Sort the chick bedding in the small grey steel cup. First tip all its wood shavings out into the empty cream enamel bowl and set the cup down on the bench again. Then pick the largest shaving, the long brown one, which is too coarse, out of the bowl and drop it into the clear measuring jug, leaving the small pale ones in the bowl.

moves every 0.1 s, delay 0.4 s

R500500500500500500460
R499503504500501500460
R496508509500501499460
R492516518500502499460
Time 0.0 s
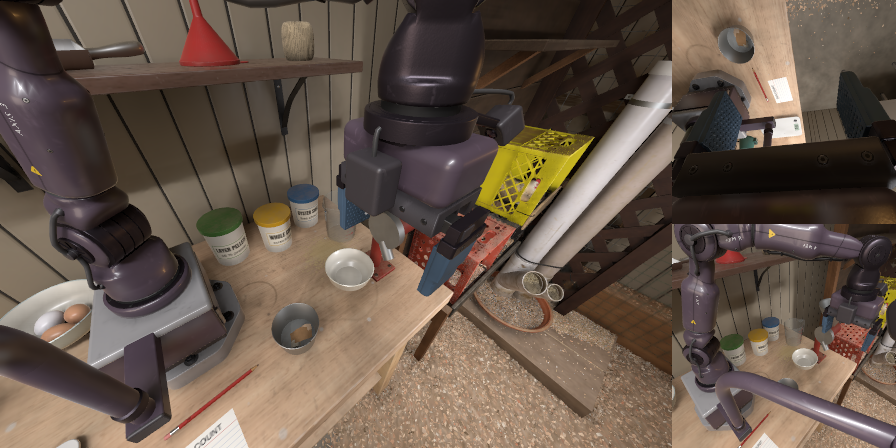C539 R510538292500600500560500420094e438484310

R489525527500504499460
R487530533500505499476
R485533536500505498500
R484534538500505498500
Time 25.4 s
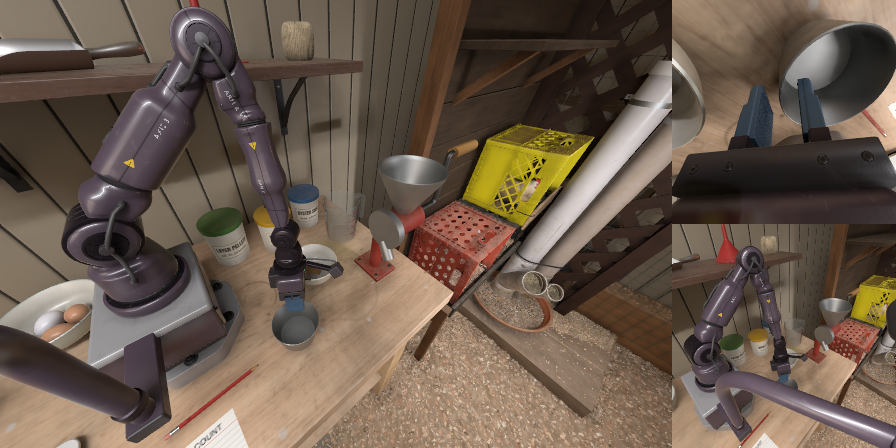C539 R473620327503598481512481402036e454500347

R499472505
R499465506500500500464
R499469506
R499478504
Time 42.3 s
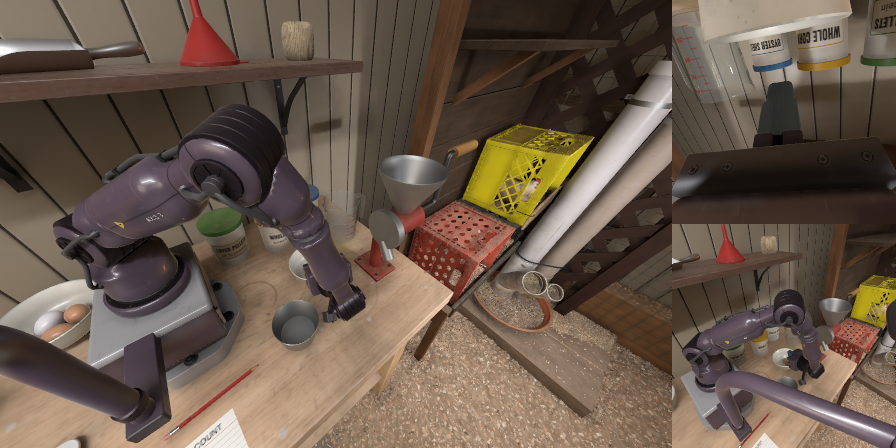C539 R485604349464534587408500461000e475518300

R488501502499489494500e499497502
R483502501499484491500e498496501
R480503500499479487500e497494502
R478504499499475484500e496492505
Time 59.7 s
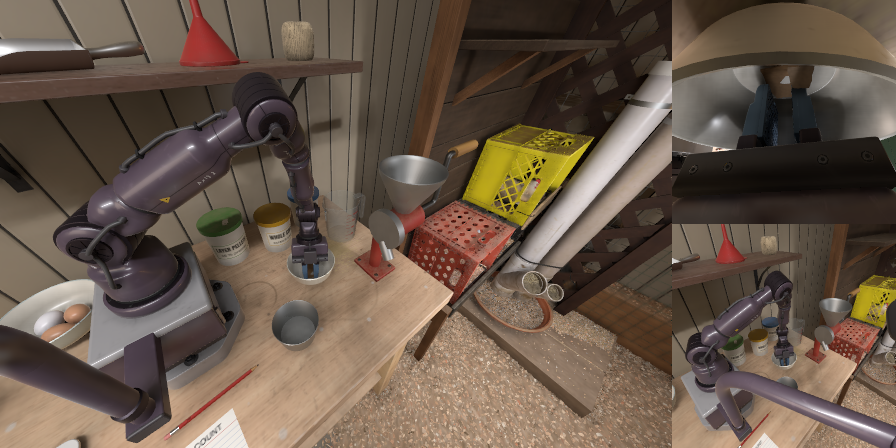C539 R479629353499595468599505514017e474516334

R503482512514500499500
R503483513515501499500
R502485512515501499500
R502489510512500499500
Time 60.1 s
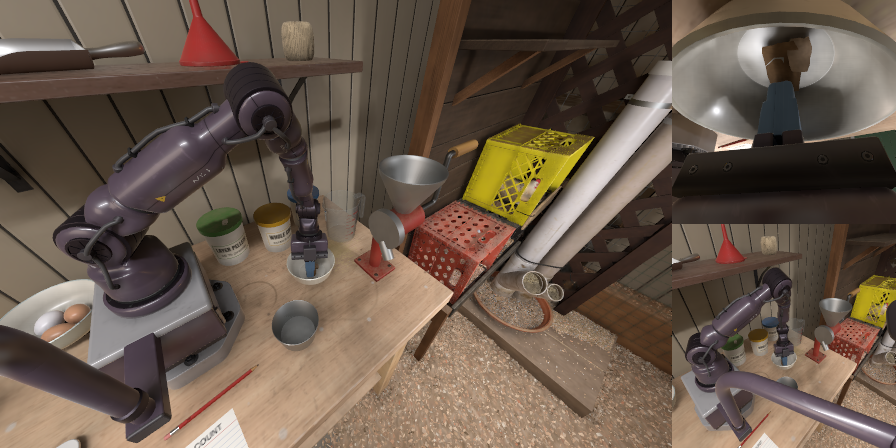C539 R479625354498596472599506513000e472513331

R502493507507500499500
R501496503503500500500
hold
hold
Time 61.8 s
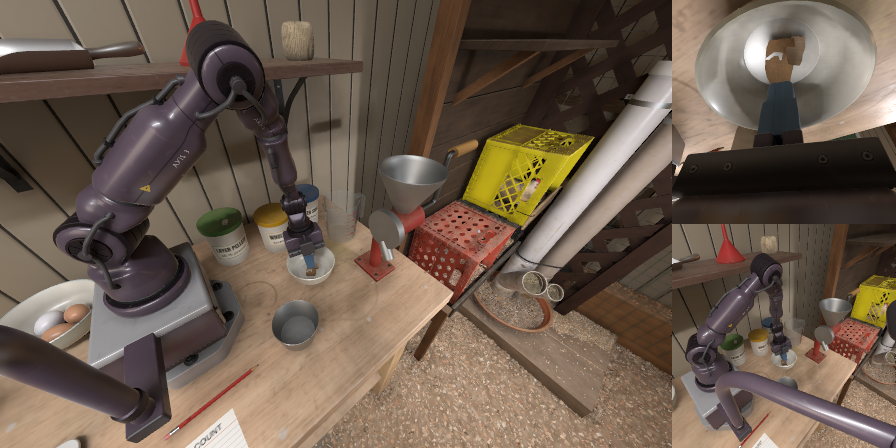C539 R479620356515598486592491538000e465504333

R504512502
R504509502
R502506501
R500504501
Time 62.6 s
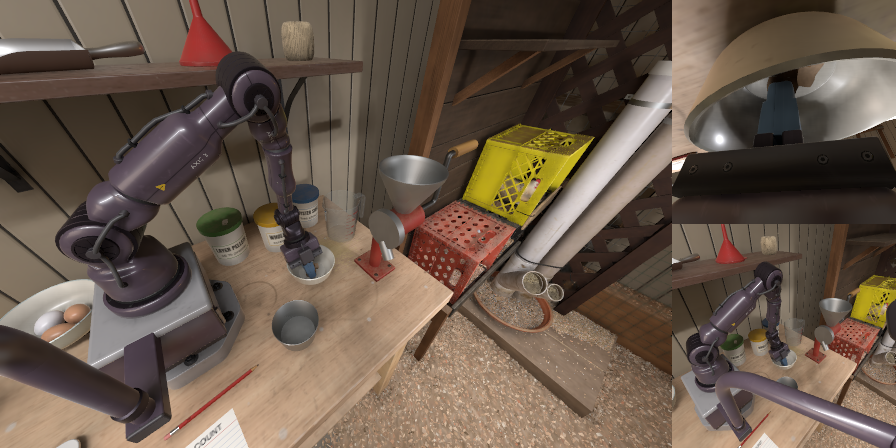C539 R480629354527594479584488552000e467511342

R501508499
hold
hold
hold
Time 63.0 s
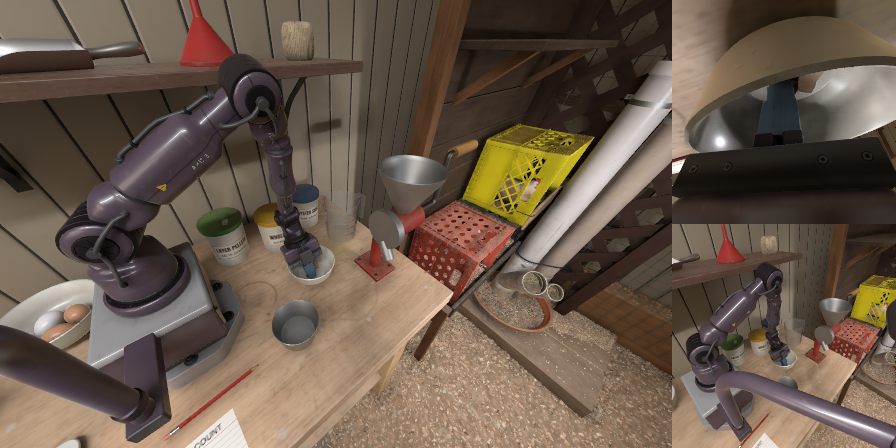C539 R480629354527594479584487552000e467512342

hold
R501508499499500500510
R502508500499500500507
hold
R501509499
hold
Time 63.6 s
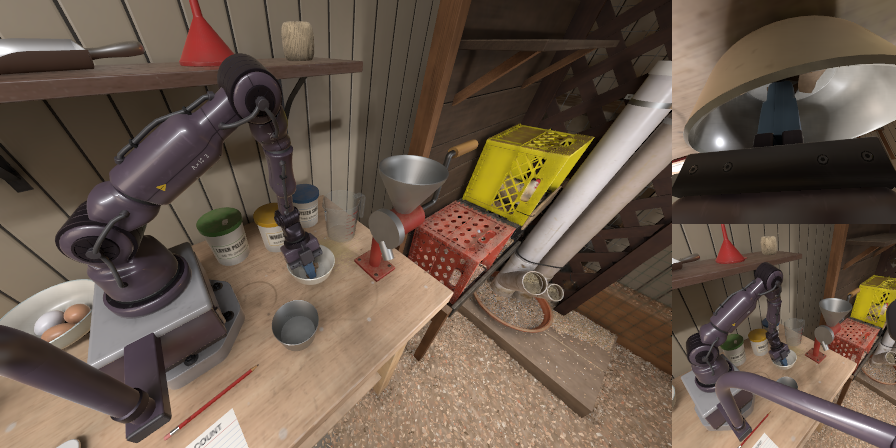C539 R480629354527594479584487552000e468511342

hold
hold
hold
hold
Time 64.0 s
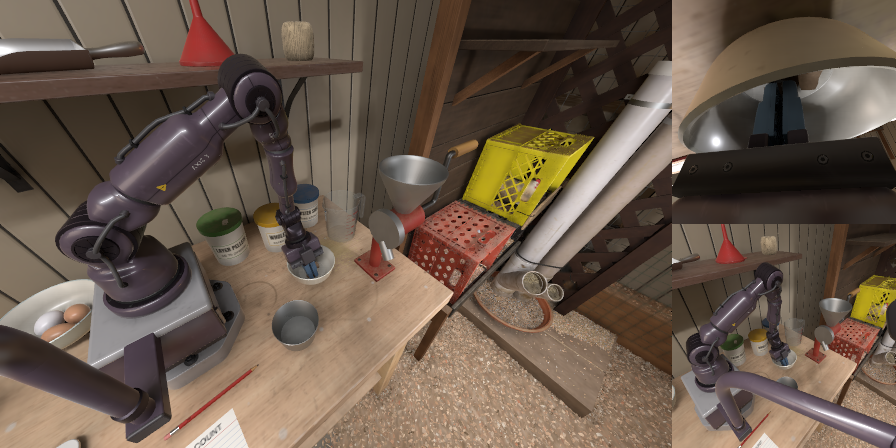C539 R480629355527594479584488552004e468512342

hold
R501509499499500500495
hold
R502509500499500500508
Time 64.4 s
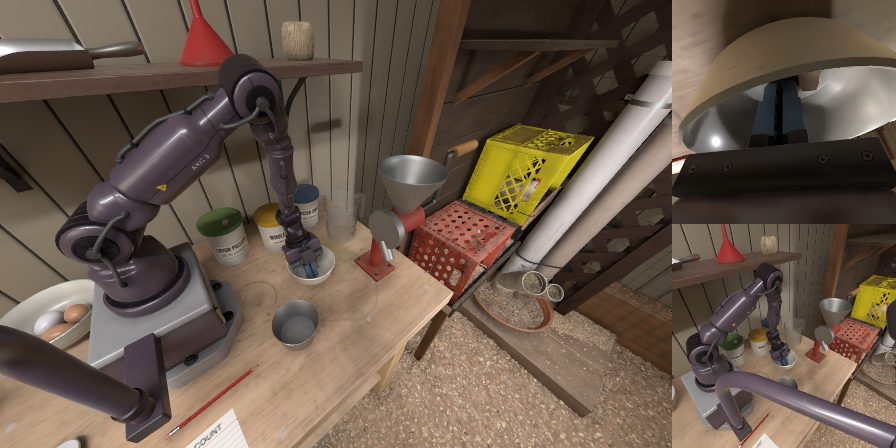C539 R480629355527594479584488552004e468512342

hold
hold
R501510499
hold
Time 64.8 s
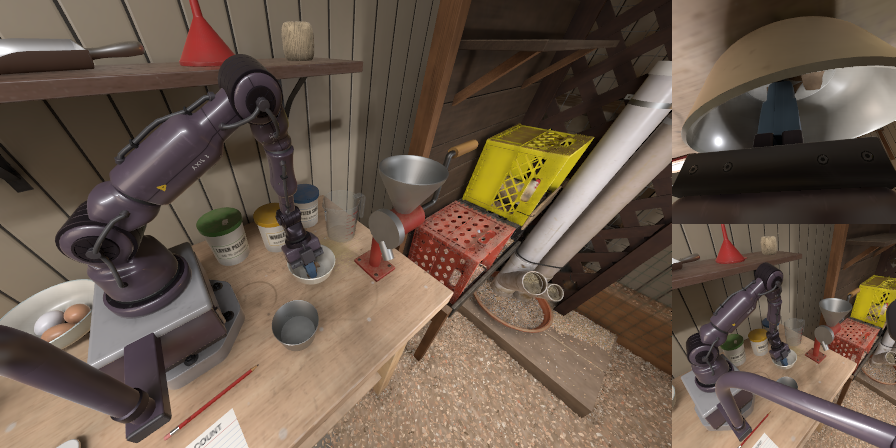C539 R480629355526594479584488552000e468512342

R501509499
R501509499499500500500
hold
hold
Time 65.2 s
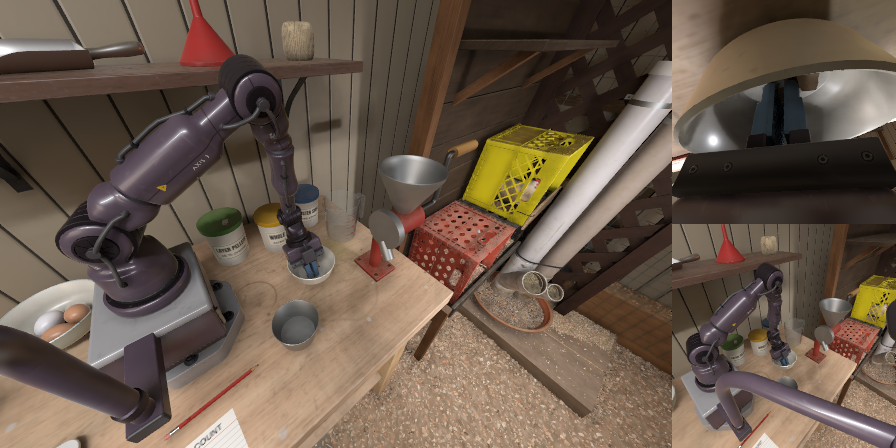C539 R481629355526594478584489552006e468512342

hold
hold
hold
R501509499500500500504
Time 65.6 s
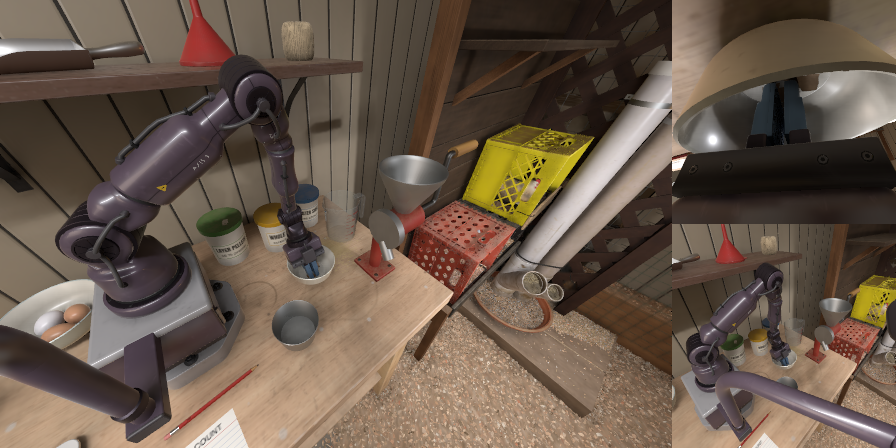C539 R481629355526594478584489553006e468512342

R501509499500500500504
R500508499499500500500
R500509499
hold
R500509499499500501500
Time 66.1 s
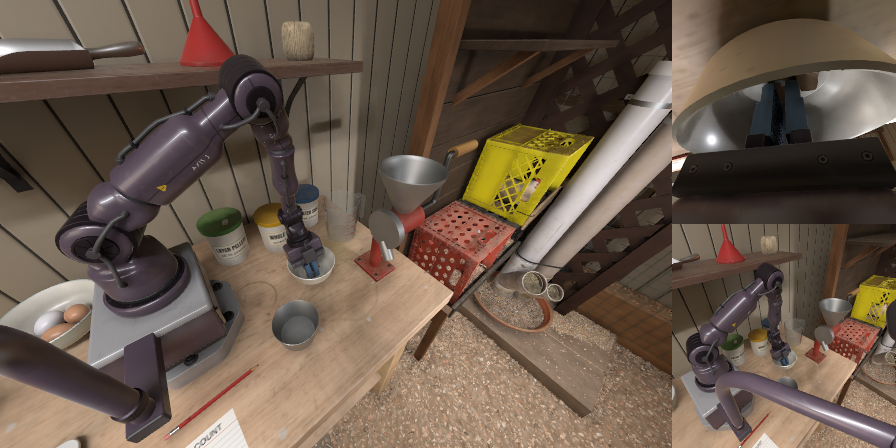C539 R481629355526594478584489553009e468512342

hold
hold
R501510499
hold
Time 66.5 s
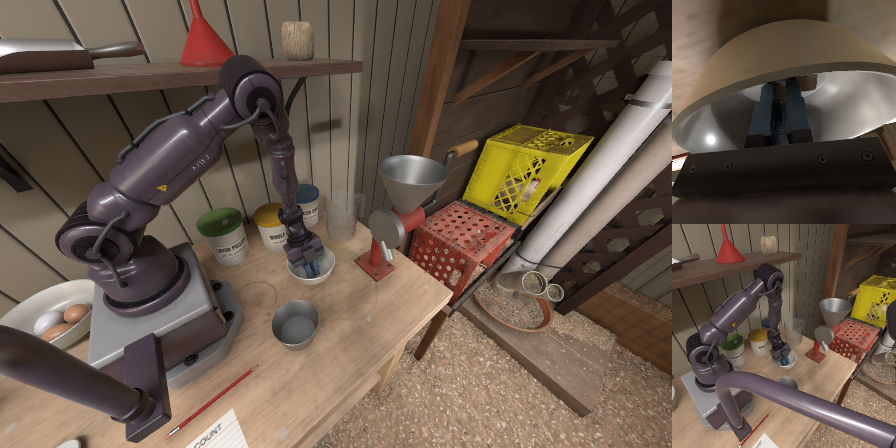C539 R481629355525594478584490553009e468512342

hold
R500502499500500500503
R499504499499500499503
R499502500499500499503
R499499500500500500488
R500498500500500500500
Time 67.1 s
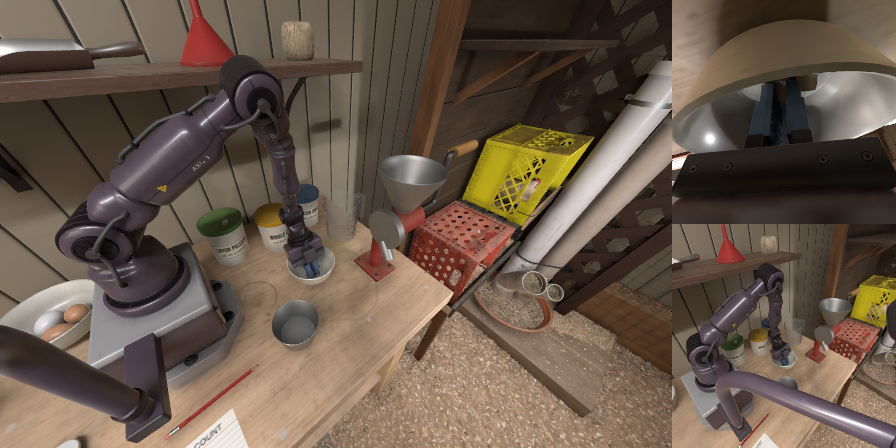C539 R481629355524594478584491553009e468512342

hold
R501500501500500498500
R501500501501500498500
R501501501501500499500
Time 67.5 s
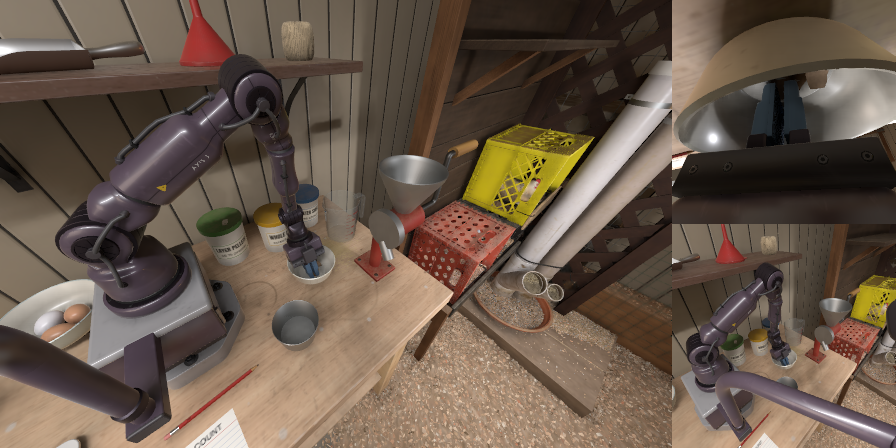C539 R481629355525594478584490553000e468512342

R501502500
R500503500
R500504500
R500506499
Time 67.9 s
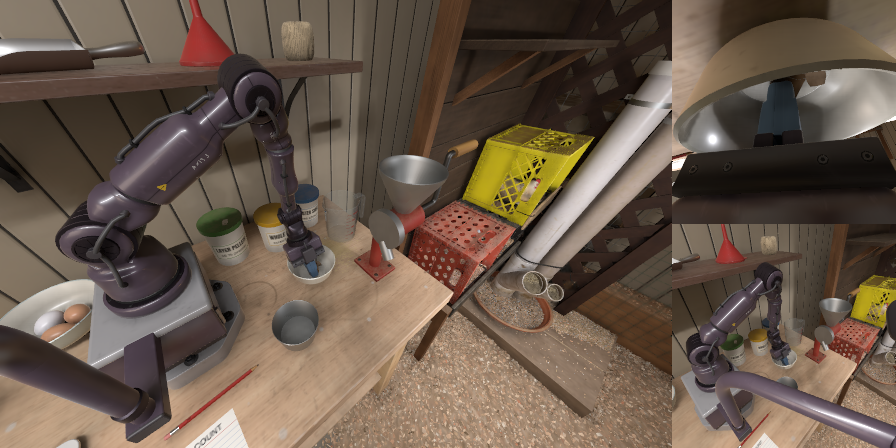C539 R481629355526594478584489553000e467512343

R501508499
hold
hold
R501508499500500499510
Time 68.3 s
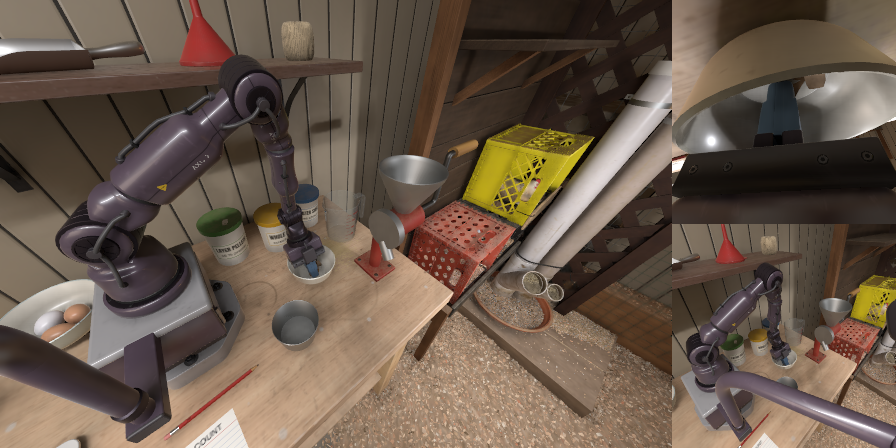C539 R481629356527594478584488553000e468512343

R501508499500500499507
R502509500
hold
R501510499
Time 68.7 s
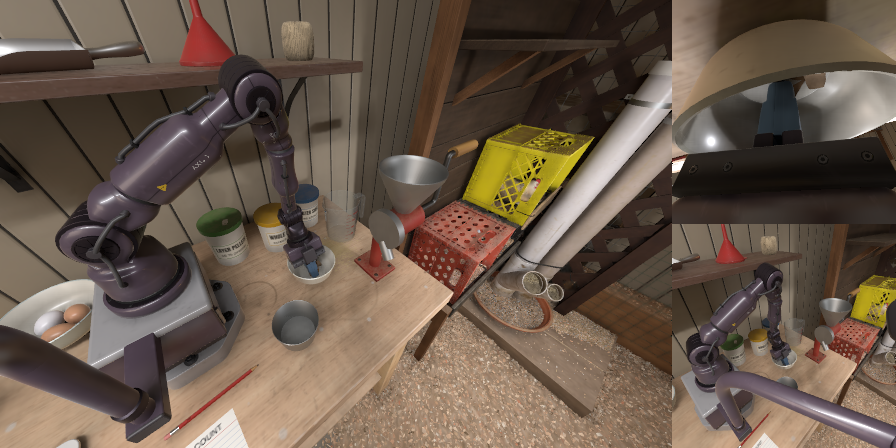C539 R481629356527594479584488553000e468512343

hold
R501509500
R501509500499501500500
hold
hold
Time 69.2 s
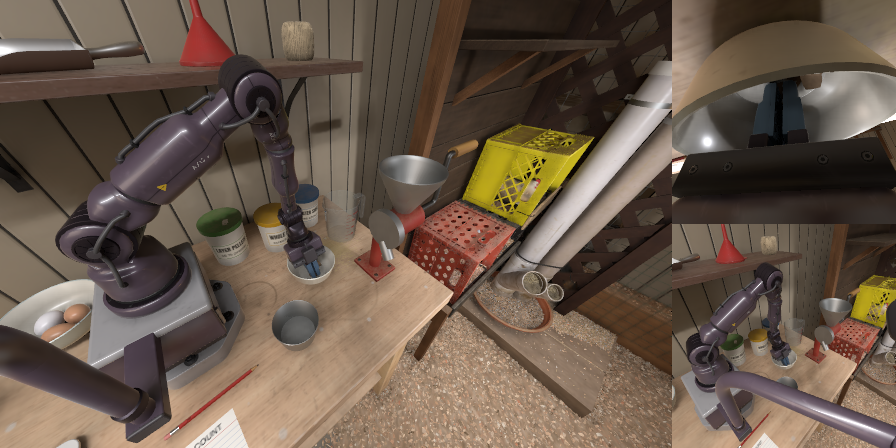C539 R482629356527594479584487553004e468512343

hold
hold
R501509500500500500495
hold
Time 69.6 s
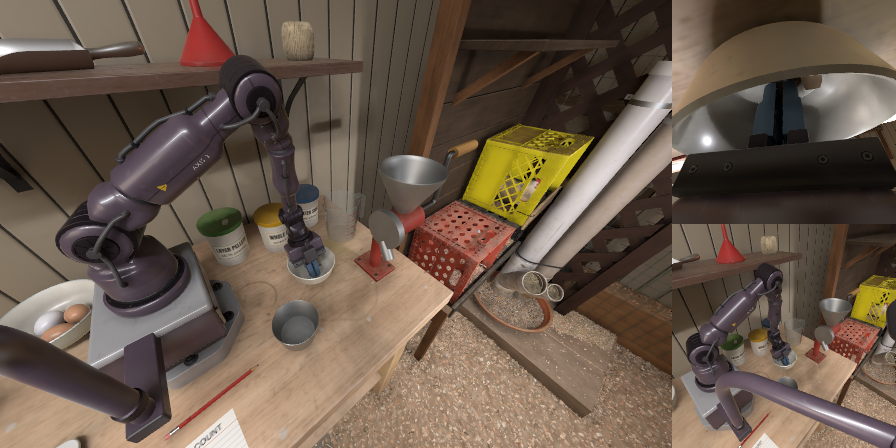C539 R482629356527594478584488552004e468512343

R502509500500500500508
R502509500499500500500
hold
R501509499
hold
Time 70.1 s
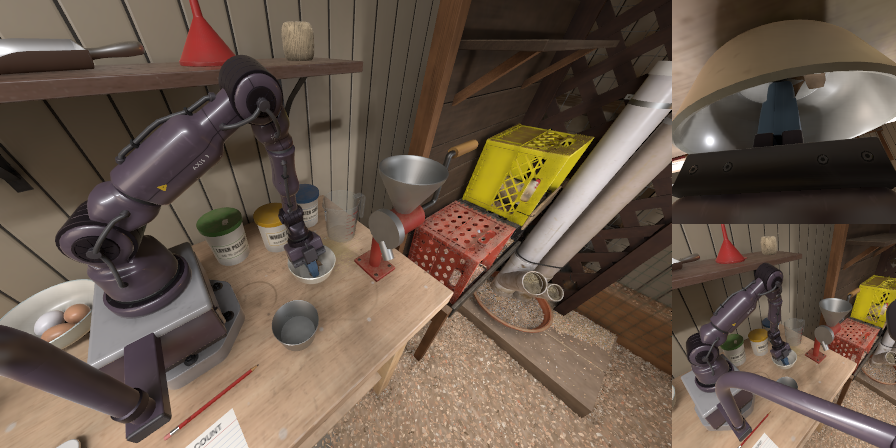C539 R482629356526594479584488553000e468512343

R501510499
hold
hold
hold
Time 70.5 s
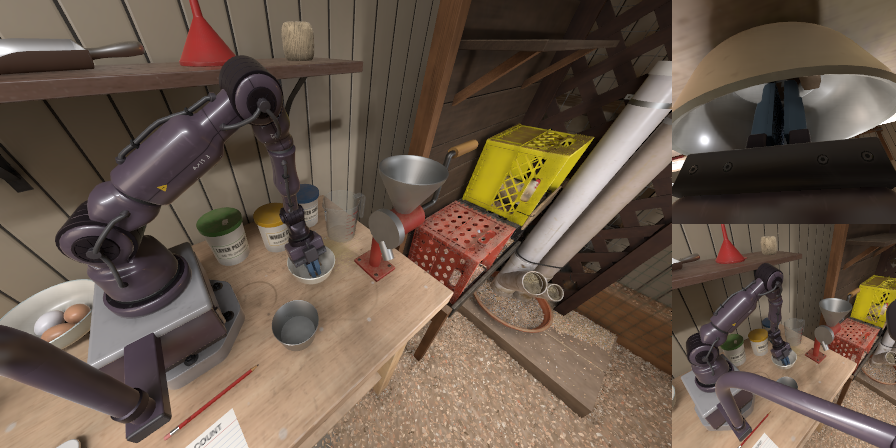C539 R482629356526594478584489553006e468512343

hold
R501510499499500500503
R501509499499500500503
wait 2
R501510499499501500500
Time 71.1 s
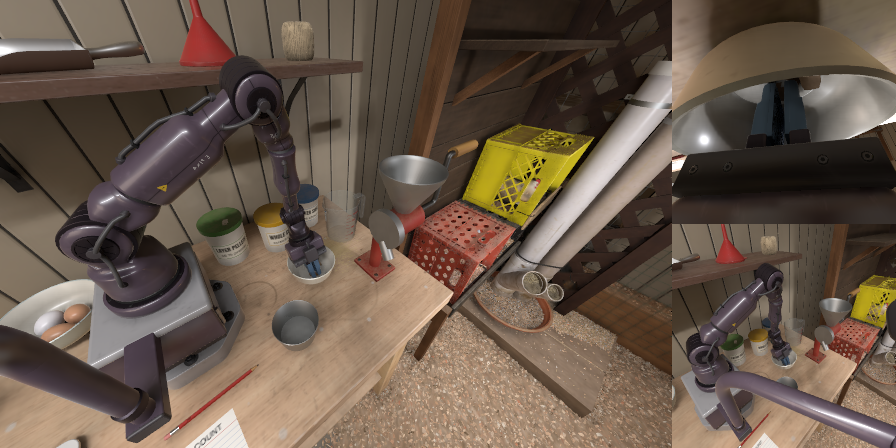C539 R482629356526594478584489553006e468512342

hold
hold
R501509499500500500500
hold
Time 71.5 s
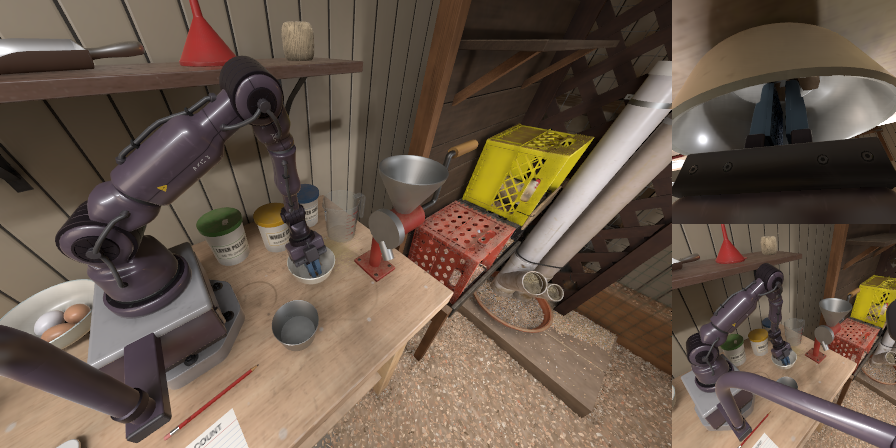C539 R482629356526594478584490553008e468512342

hold
hold
hold
R500499500
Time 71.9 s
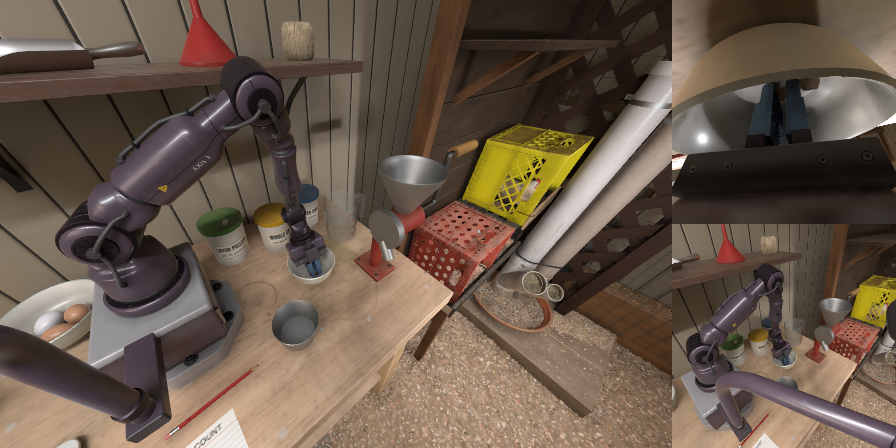C539 R482629356525594478585490552008e468512342

R499496500499500500492
R499491500501502500500
R499486501503505501500
R498485503505509503500
R497488505507512505500
R497490505508513506500
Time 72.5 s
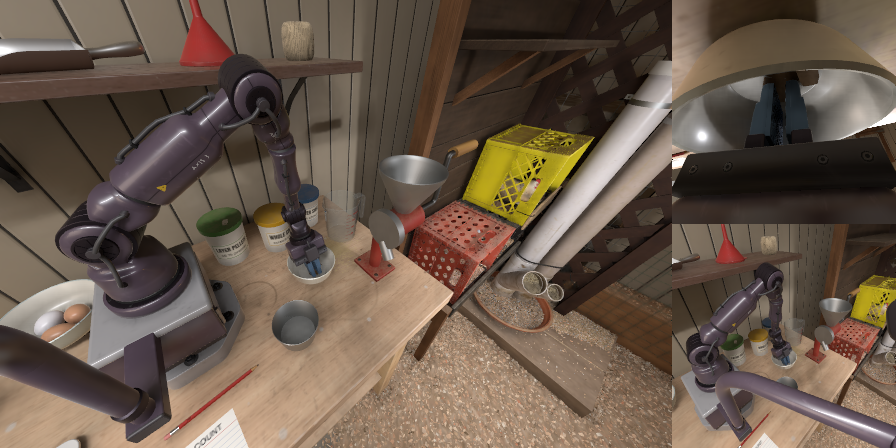C539 R482628356524594477585491552000e468512342

R497490505509514506500
R497490505509514506500
R497490505508513505500
R497491505507512505500
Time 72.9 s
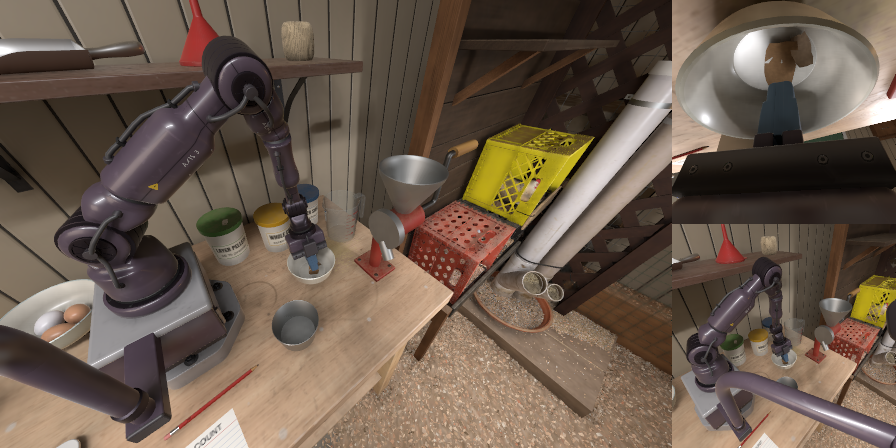C539 R481623357518597482591491541000e466507337

R497492505507511505500
R498494503505508504500
R499496502503505502500
R499498501502503501500
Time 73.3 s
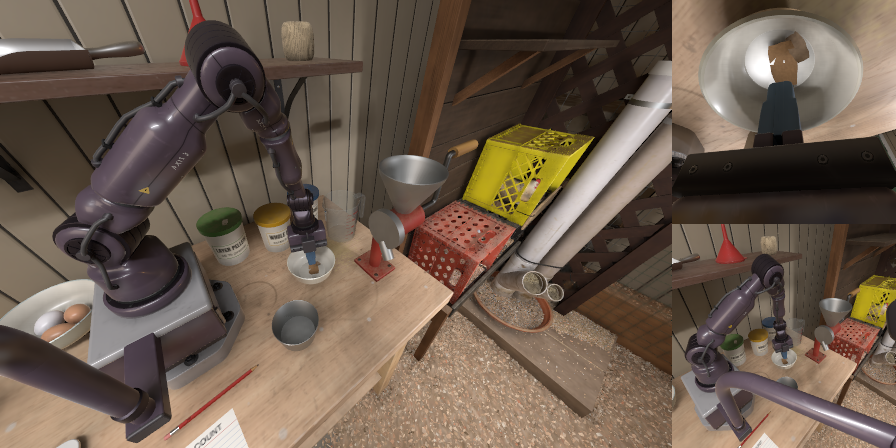C539 R480618359507599492598495520000e466504328

hold
R500500500
hold
hold
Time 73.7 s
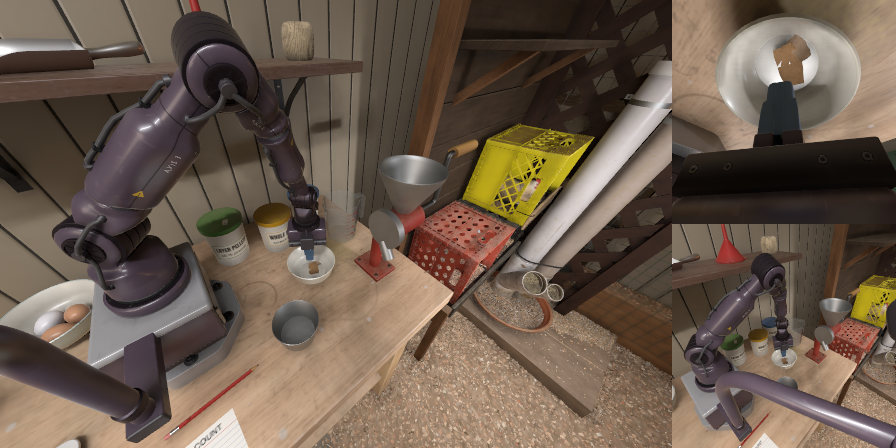C539 R479615361500600499600500508000e466503323

hold
hold
hold
hold
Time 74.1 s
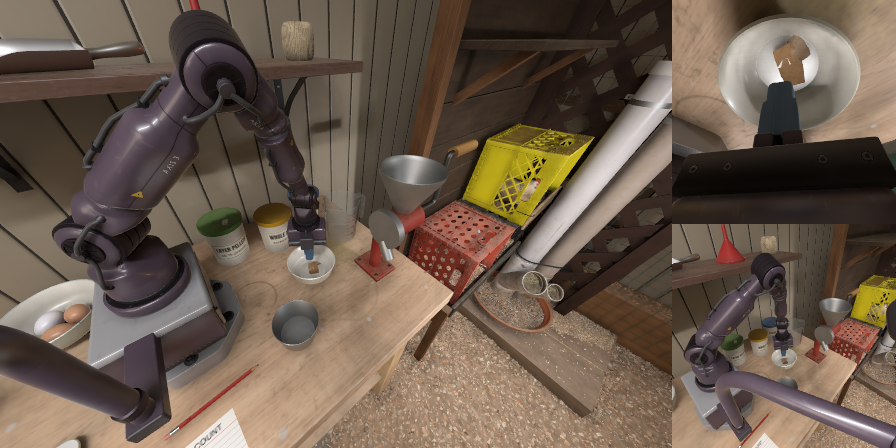C539 R479615361500600500600500507000e466503323

hold
hold
hold
hold
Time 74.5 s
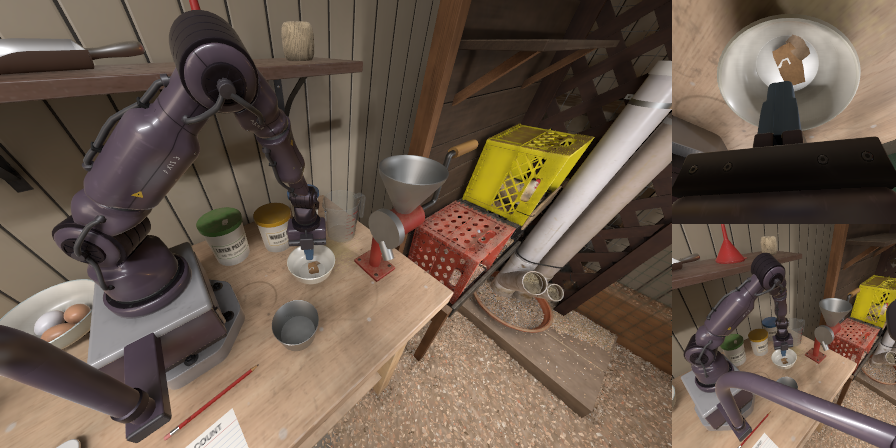C539 R479615361500600500600500507000e466503323

hold
hold
hold
hold
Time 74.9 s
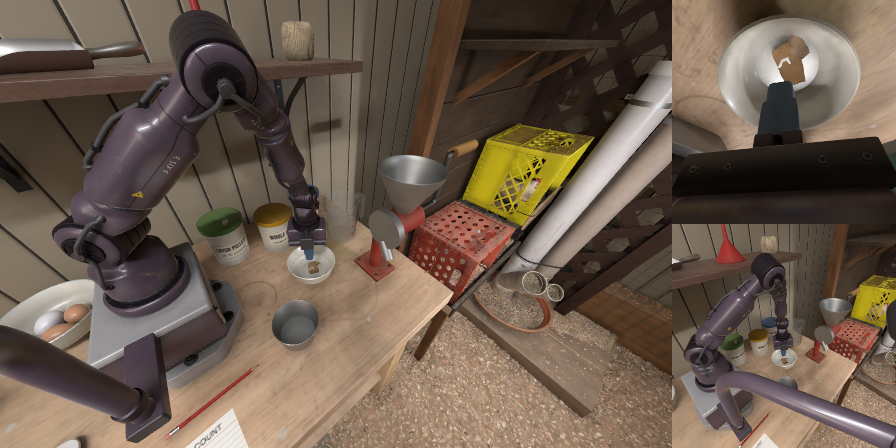C539 R479615361500600500600500507000e466503323

hold
hold
hold
hold
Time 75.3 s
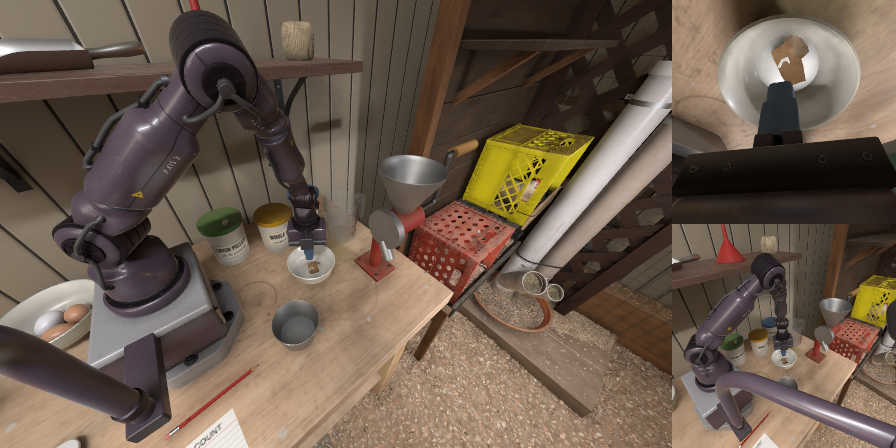C539 R479615361500600500600500507000e466503323

hold
hold
hold
hold
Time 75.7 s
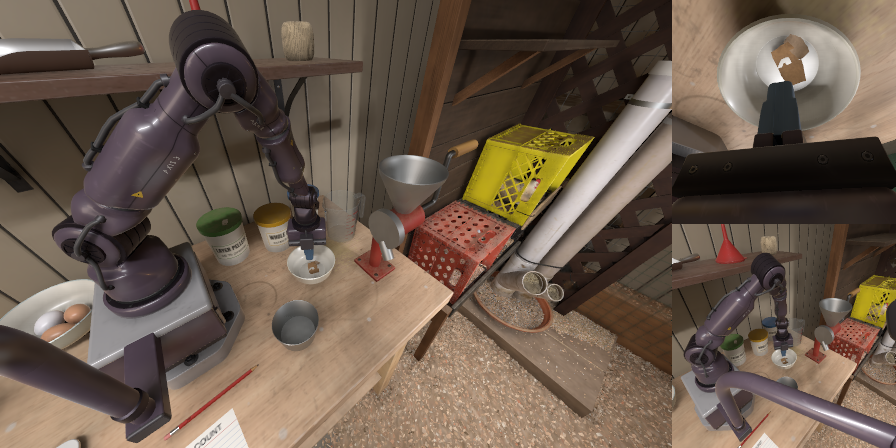C539 R479615361500600500600500507000e466503323

hold
hold
hold
hold
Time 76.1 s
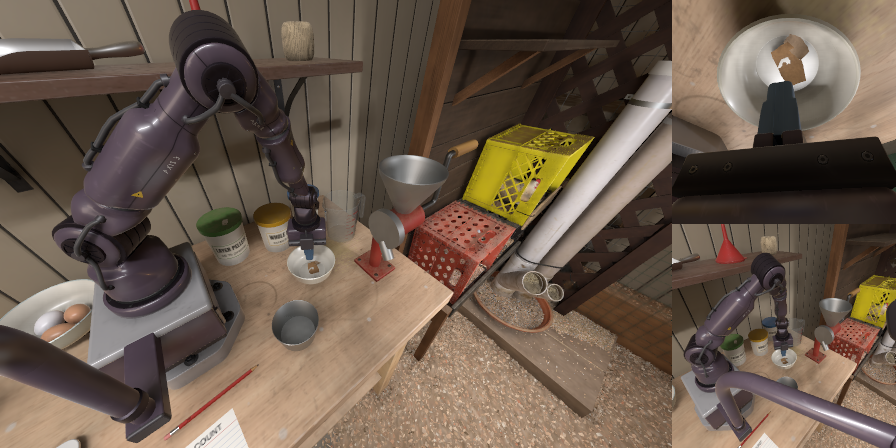C539 R479615361500600500600500507000e466503323

hold
hold
hold
hold
hold
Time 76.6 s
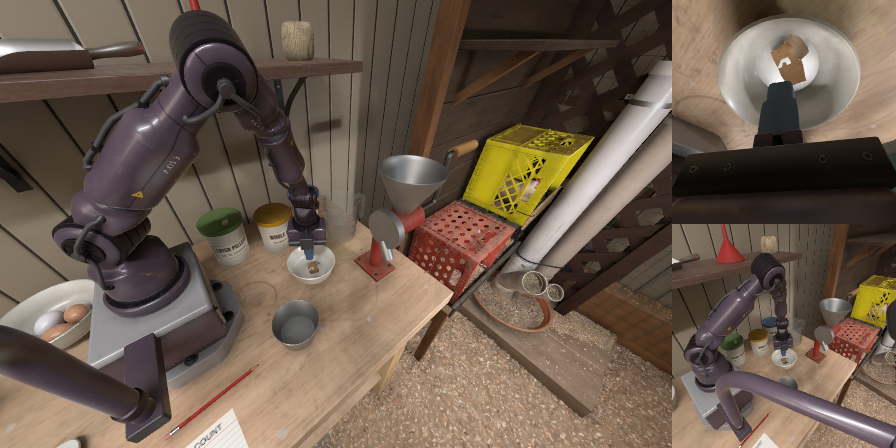C539 R479615361500600500600500507000e466503323

hold
R500501500499497499500
R501502499498494498500
R502503498497490497500
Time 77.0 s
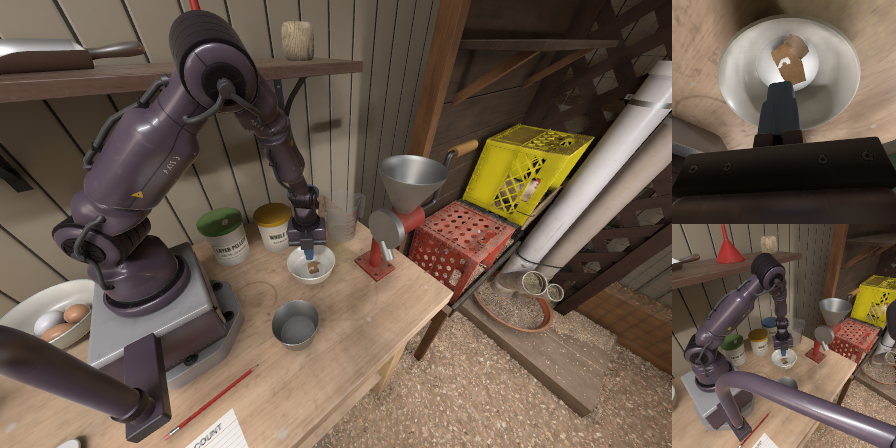C539 R479615361500600500600500507000e466503323

R502505497496487496500
R502506497495484495500
R502506497495483494500e499501511
R502505497495483494500e499502511
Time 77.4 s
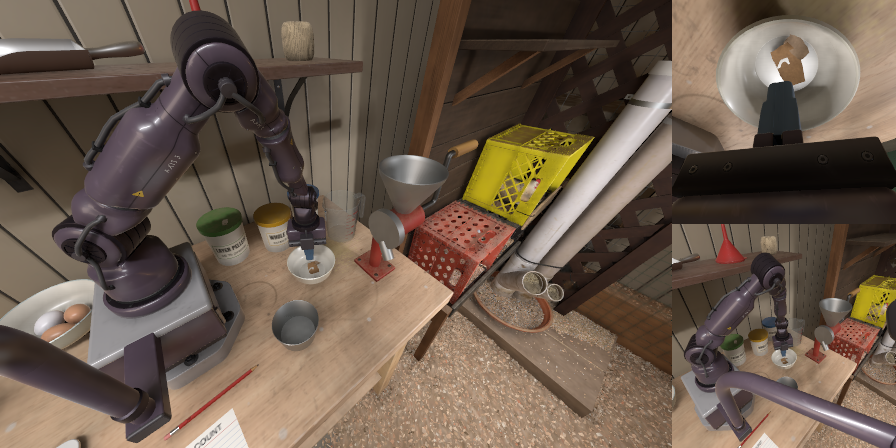C539 R479616361502600499599499511000e466503324

R503506497495483495500e498501513
R503506498495483495500e497502514
R502505498495483494500e498502513
R502505498495483494500
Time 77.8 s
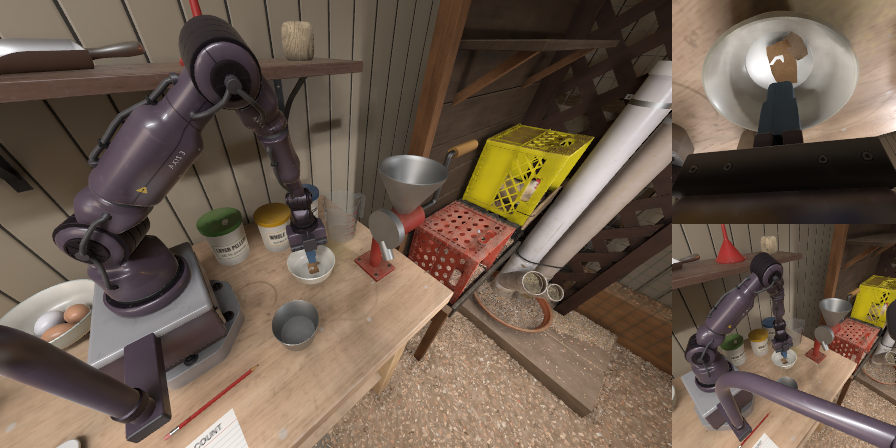C539 R480618360510599493594493534000e466504329

R503506498495483495500
R503506498495484495500
R503505498495486495500
R502509501497490497500
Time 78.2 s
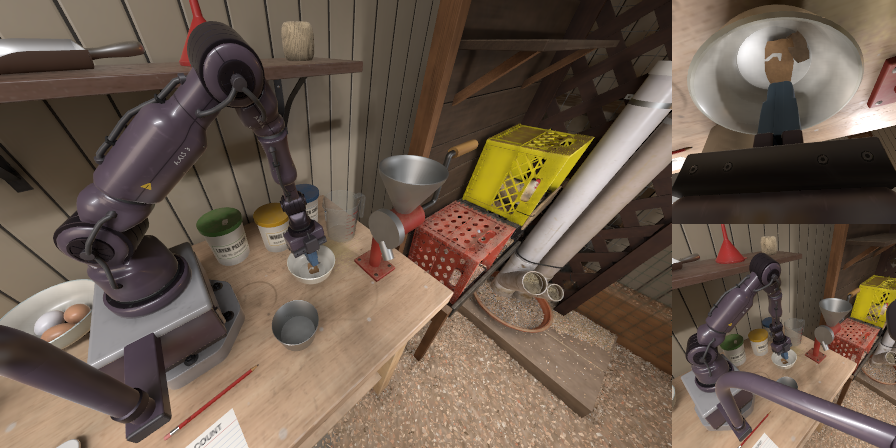C539 R481620359520597490581489557000e465504334

R503513503499495498500
R504512504
R503509503
R501506502
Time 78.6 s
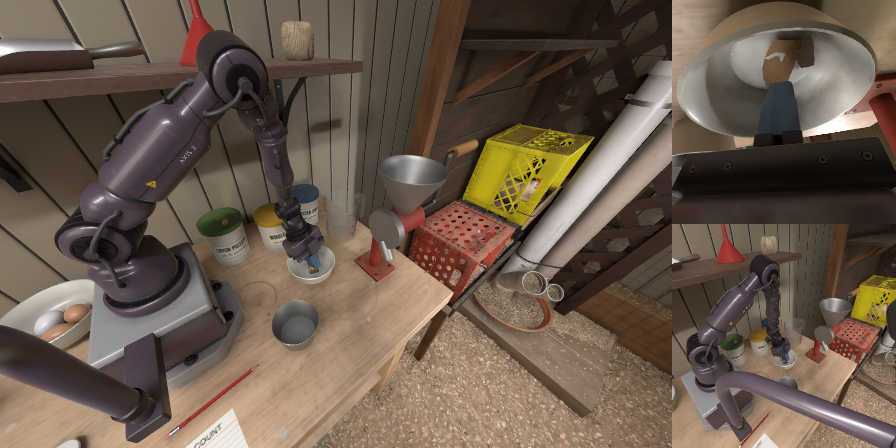C539 R482623358530595488564489576000e465506339

R500504500
R500503499
R500504499
R501506499
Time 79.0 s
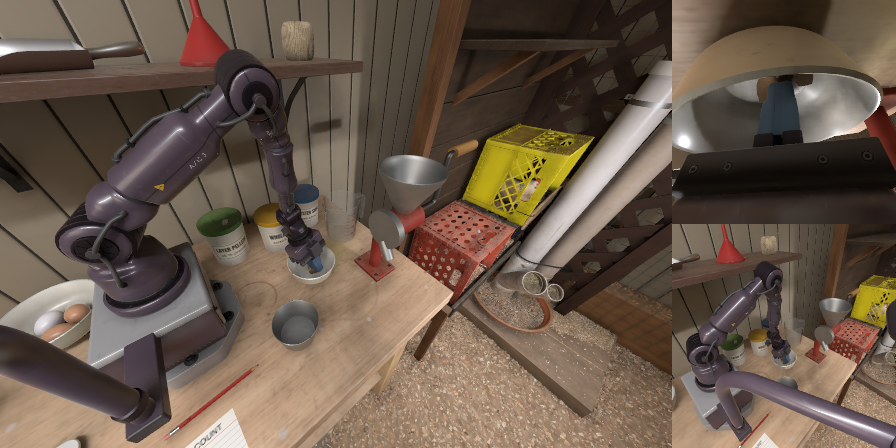C539 R484628359533594489561488579000e467511341

R501507499
R501507499
hold
hold
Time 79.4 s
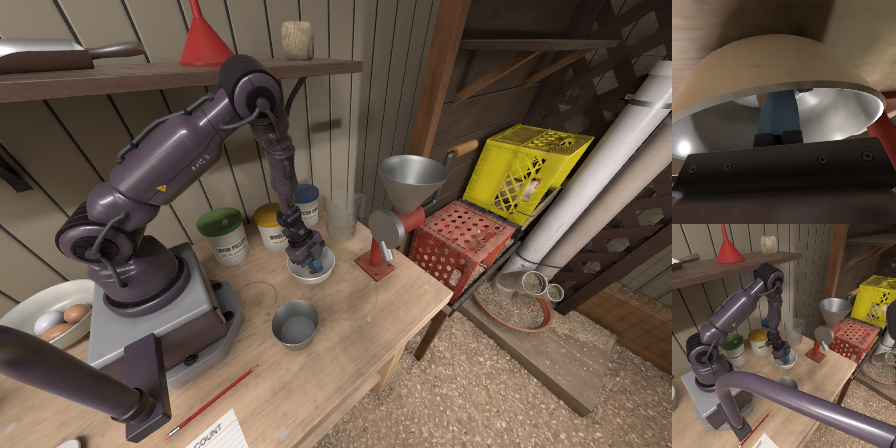C539 R484629359533594489561488579000e468512342

hold
hold
R501508499499500500510
R501508499499500500507
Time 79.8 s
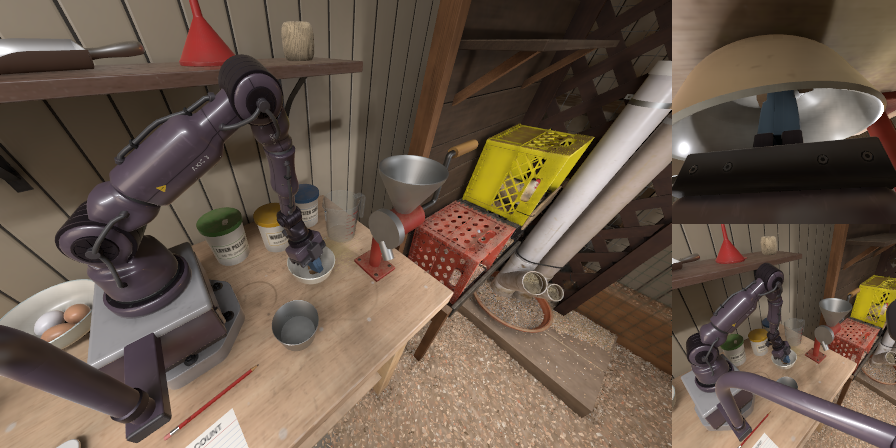C539 R484629359532594489561488579000e468512342

R501510499
hold
hold
hold
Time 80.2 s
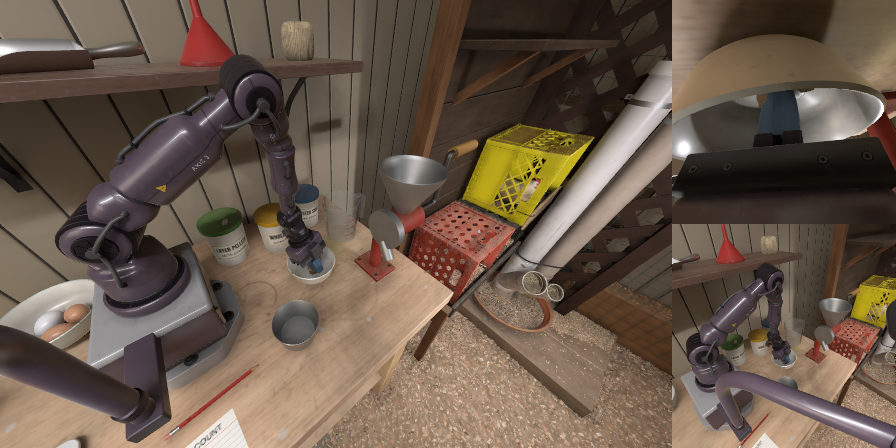C539 R484629360532594489560488579002e468512342

hold
hold
hold
hold
hold
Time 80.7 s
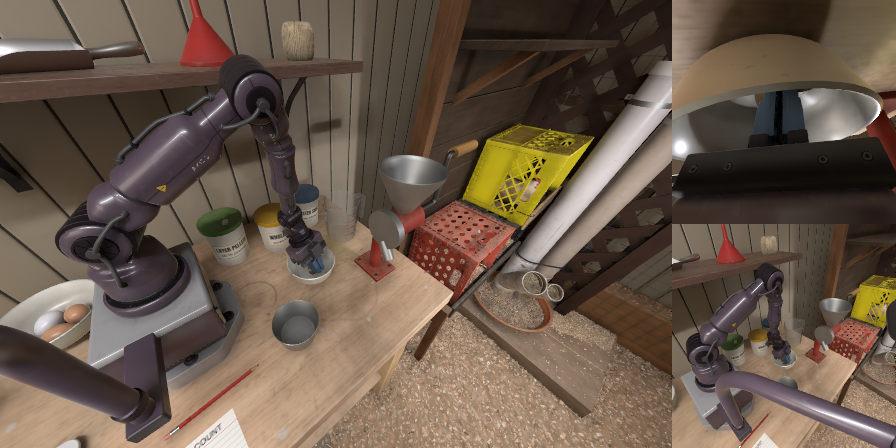C539 R484629359532594489561488579004e468512342

R501509500500500500495
hold
R500500500500500500505
hold
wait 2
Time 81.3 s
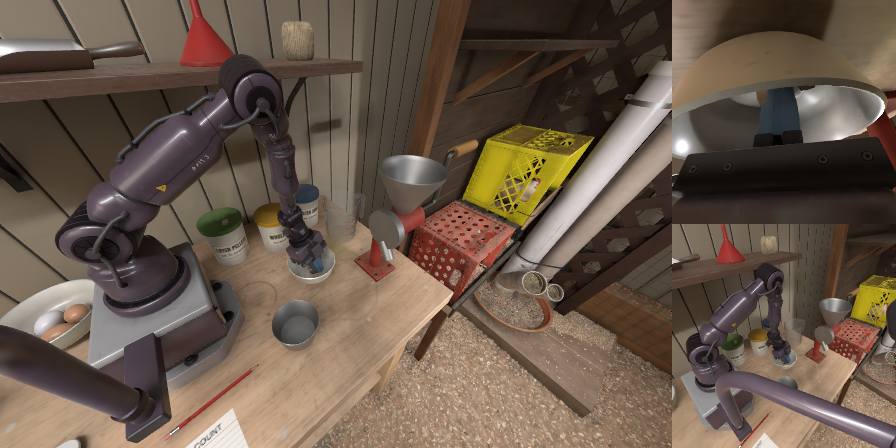C539 R484629359532594489561489579000e468512342

hold
hold
hold
hold
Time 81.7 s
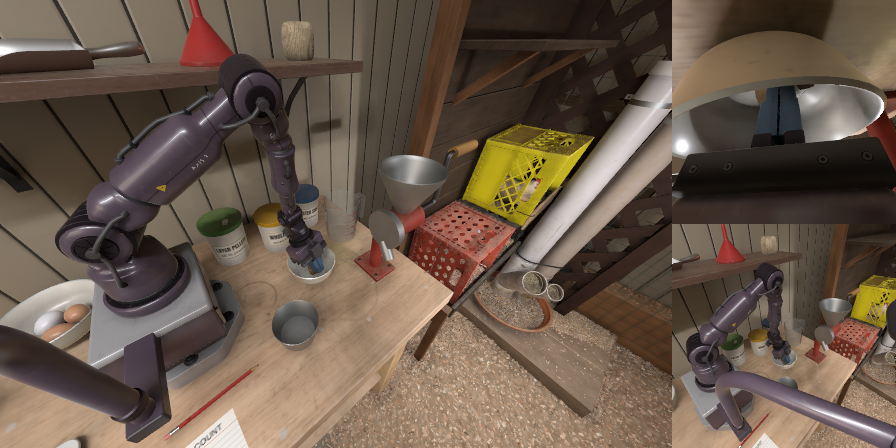C539 R484629359532594489561489579000e468512342

hold
hold
hold
R501501500
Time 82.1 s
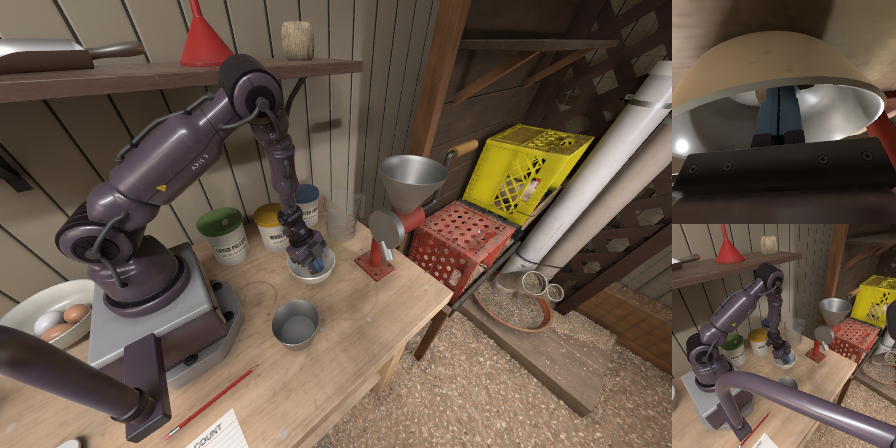C539 R484629359532594489561489579000e468512342

R501503500
R501504499
R501505499
hold
